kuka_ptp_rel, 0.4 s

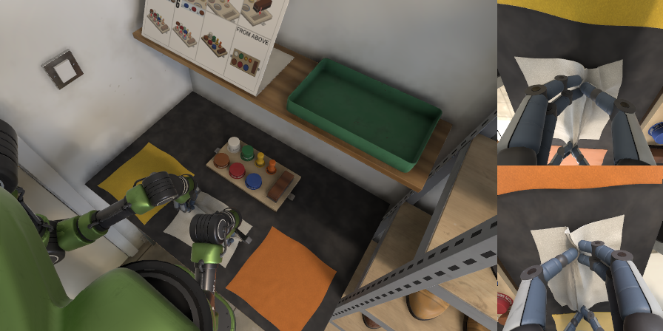R joints -34 -19 129 -21 -76 -148, 353 -84 49, -1 0 -100, -100 -1 1, 0, tips 0 -12 143, 12 5 144, -12 2 145. L joints -31 -19 129 -20 -75 -149, 360 94 47, -1 0 -100, 100 1 -1, 0, tips 0 9 144, 12 -6 143, -12 -1 147. Torso joints 599. Base. Camera 131 -308 991, 43 30 -85, 59 -80 1

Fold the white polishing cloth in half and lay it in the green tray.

R: PTP_REL {A1 0.60, A2 0.35, A3 -2.40, A4 0.12, A5 2.13, A6 0.21}
L: PTP_REL {A1 2.43, A2 2.54, A3 -4.75, A4 2.35, A5 0.92, A6 -1.85}
